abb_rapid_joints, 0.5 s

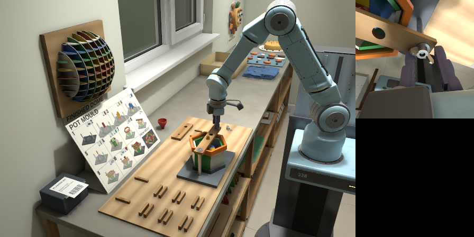R joints 67 27 -18 122 6 38 -51, 120 -411 165, 0 0 -100, -82 -57 0, 28. Torso joints 535. Base. Camera 1232 -66 784, -80 -38 -45, -42 91 -2
MoveAbsJ [67.4,27.3,-17.9,122.4,5.6,37.6,-50.9], vmax, fine, tool0;
g_MoveTo 27.6;
Set_torso [535.1];
Set_base [0.0,0.0,0.0];

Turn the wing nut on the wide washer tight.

MoveAbsJ [54.4,32.3,-35.7,120.6,20.3,42.4,-4.3], vmax, fine, tool0;
g_MoveTo 9.2;
Set_base [-0.2,0.0,0.0];
